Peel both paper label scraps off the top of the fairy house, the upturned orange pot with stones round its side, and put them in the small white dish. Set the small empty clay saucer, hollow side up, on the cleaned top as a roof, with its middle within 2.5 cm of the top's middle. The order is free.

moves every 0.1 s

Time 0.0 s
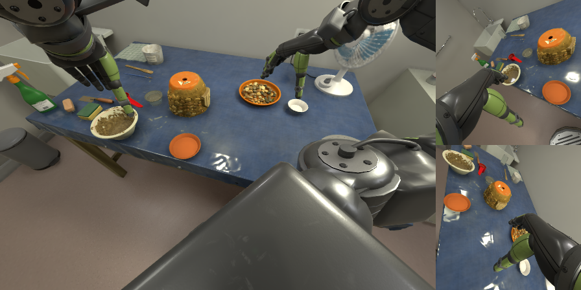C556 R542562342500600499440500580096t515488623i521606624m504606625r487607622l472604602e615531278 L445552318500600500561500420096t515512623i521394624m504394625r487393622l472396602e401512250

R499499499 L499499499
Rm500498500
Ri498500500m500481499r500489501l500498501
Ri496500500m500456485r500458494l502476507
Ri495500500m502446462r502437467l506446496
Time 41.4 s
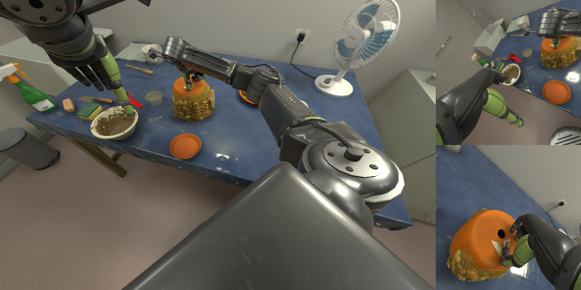C556 R471602401501600503531497595024t517520606i516574607m507543574r490540566l479539560e533566345 L446552318500600500561500420096t515512623i521394624m504394625r487393622l472396602e401512250

R500498498501505500500
R500496497500510500500t501500501
R500494494500514500500
R502494491500515500500
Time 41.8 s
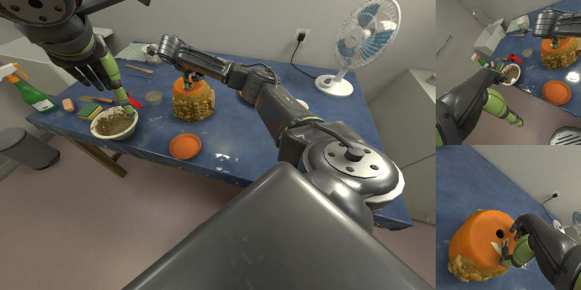C556 R471601400501600503545497589024t518520607i516574607m507543574r490540566l479539560e530566344 L446552318500600500561500420096t515512623i521394624m504394625r487393622l472396602e402512249

R503496489500515500500t499500499
R504498490500515500500
R503500492500513500500
R501502495500510500500
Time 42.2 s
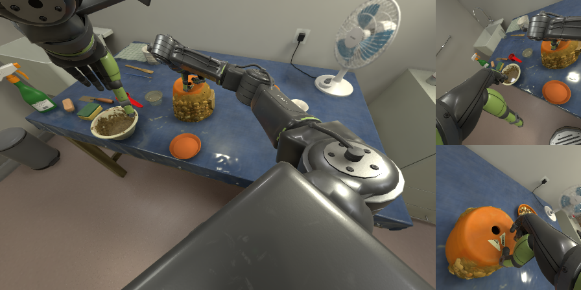C556 R473601397501600502562498578024t517520606i516574607m507543574r490540566l479539560e526567344 L446552318500600500561500420096t515512623i521394624m504394625r487393622l472396602e402512250

R501503498
R500504499
R501503501
R502502502
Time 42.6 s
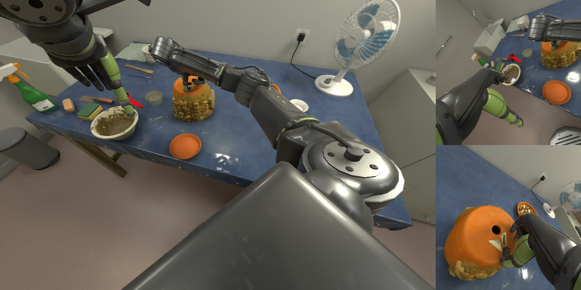C556 R473603397501600502564498577024t516520606i516574607m507543574r490540566l479539560e525567344 L446552318500600500561500420096t515512623i521394624m504394625r487393622l472396602e402512250

R503503504t500500501
R503504505499501500500
hold
R502504502
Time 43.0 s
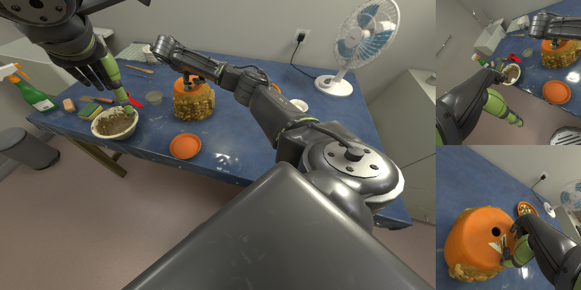C556 R473603399500600501565499576023t516520606i517573607m507543574r490540566l479539560e524567344 L446552318500600500561500420096t515512623i521394624m504394625r487393622l472396602e402512250

Rt501500501i500501501
hold
hold
R502504501497500502500t502500501
R502503502495500504500
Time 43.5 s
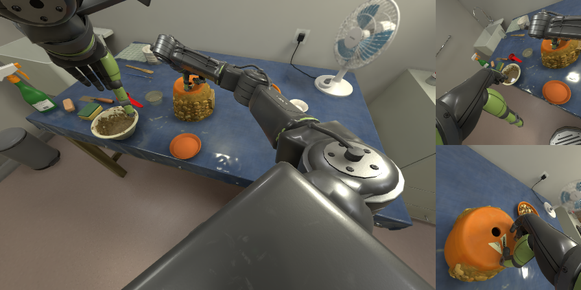C556 R473603399499600500565501576023t516520606i517573607m507543574r490540566l479539560e525567344 L446552318500600500561500420096t515512623i521394624m504394625r487393622l472396602e402512250

R502502501496500503500i499502502
R502501500
R501497499500500499500
R500494497503500497500i499504503
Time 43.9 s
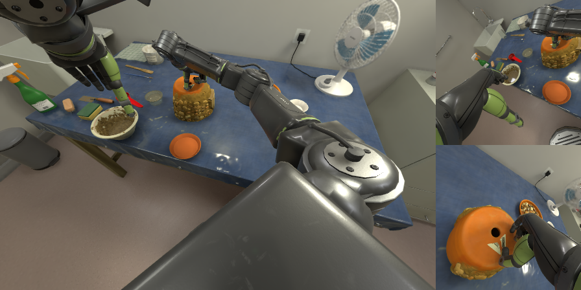C556 R473602399497600497565505576024t517520607i517573607m507543574r490540566l479539560e525566344 L446552318500600500561500420096t515512623i521394624m504394625r487393622l472396602e402512250

R499494494504499496500
R498496492504499497500t499500499i500500499
R498498494503500498500
Ri500498499
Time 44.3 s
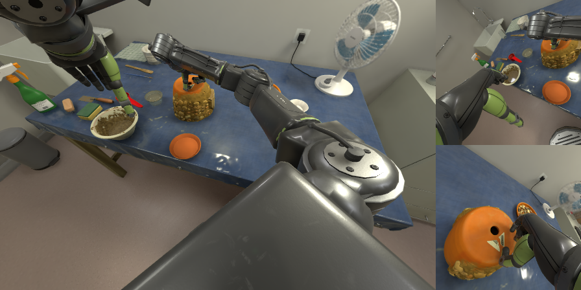C556 R473601397501600502564498577024t517520606i516575608m507543574r490540566l479539560e525567344 L446552318500600500561500420096t515512623i521394624m504394625r487393622l472396602e402512250

hold
hold
hold
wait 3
R500498499500498500500
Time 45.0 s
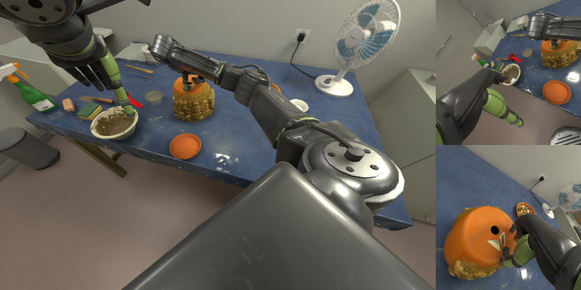C556 R473601397501600502564497576024t516520606i516574608m507543574r490540566l479539560e524567344 L446552318500600500561500420096t515512623i521394624m504394625r487393622l472396602e402512250

R500498499500495500500e504496502
R499498499500490500500
R498497499500484500500
R499498499500481500500
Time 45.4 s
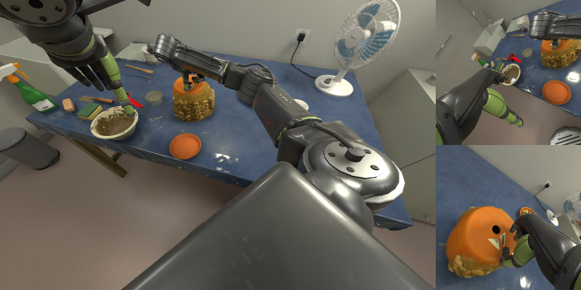C556 R473601398501600502552497585024t516520606i516574608m507543574r490540566l479539560e529566344 L446552318500600500561500420096t515512623i521394624m504394625r487393622l472396602e402512250

R499498499500481500500
R499497499500481500500
R499497499500482500500
R499498499500482500500
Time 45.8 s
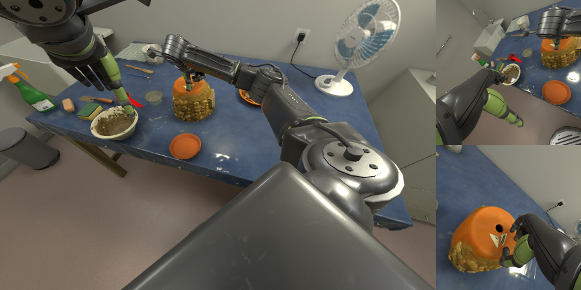C556 R472600398501600503527497596024t516520606i516574608m507543574r490540566l479539560e536566345 L446552318500600500561500420096t515512623i521394624m504394625r487393622l472396602e401512250

R498498498500481501500
R498497499500481501500
R499497499500481500500
R499498499500481500500
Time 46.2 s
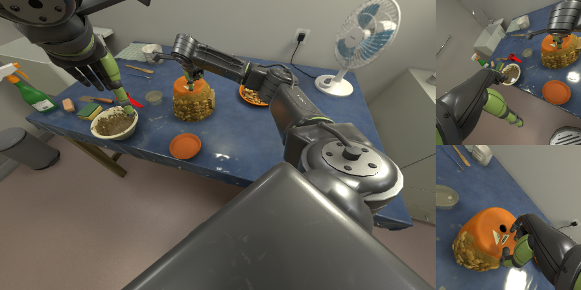C556 R471600398500600503498497600024t516520606i516574608m507543574r490540566l479539560e543567345 L446552318500600500561500420096t515512623i521394624m504394625r487393622l472396602e401512249

R498498499500482500500e513497500
R498498499500482500500
R498498499500481500500
R499498499500481501500
